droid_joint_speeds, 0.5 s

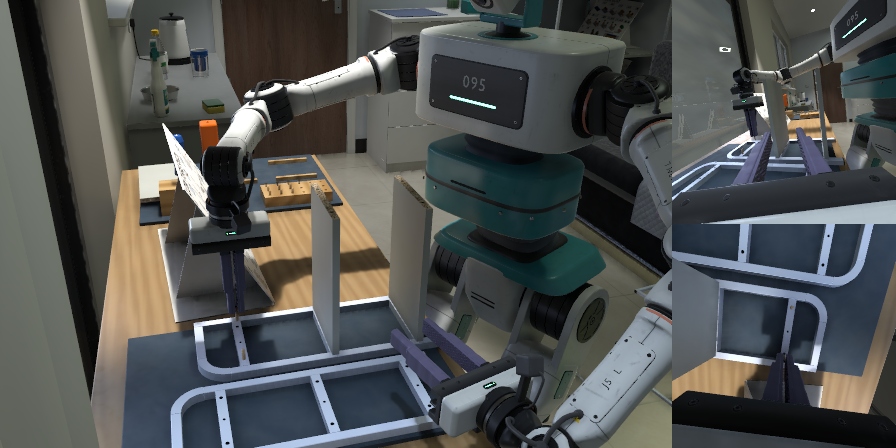R joints 75 27 -81 74 -104 89 -19, 546 -161 72, 0 0 -100, 91 -42 0, 4. L joints 69 46 -114 58 12 90 50, 448 172 146, -17 -99 4, -99 17 0, 45. Torso joints 352. Base. Camera 1010 672 675, -58 -70 -43, -77 64 0

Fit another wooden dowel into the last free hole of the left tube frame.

[-0.05, -0.02, -0.02, -0.05, -0.03, -0.07, -0.01, 1.00, 0.00, 0.00, 0.00, -0.01, 0.00, 0.00, 0.00, 0.65, 0.000, 0.000, 0.000, 0.000]
